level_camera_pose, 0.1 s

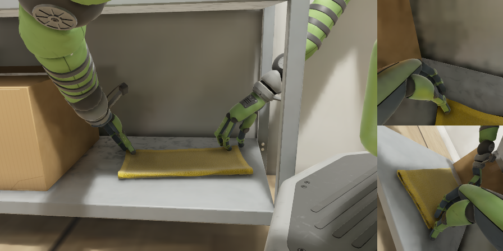R 123 334 837, -18 94 30, -90 -3 -43, 30, tips 15 18 147, 23 62 144, 6 63 144. L -180 336 835, 43 87 23, 50 -2 -87, 29, tips 15 -19 147, 23 -63 144, 6 -62 144. Camera 498, -1 31 95, 100 3 0
R531583459482594530410497457030t500500500i500500500m500500500 L455584459543587523550498413029t500500500i500500500m500500500

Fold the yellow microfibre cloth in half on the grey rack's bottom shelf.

R530583459482594530410497457022t500504500i500495500m500495500 L456584458543587523550498413020t500495500i500506500m500505500
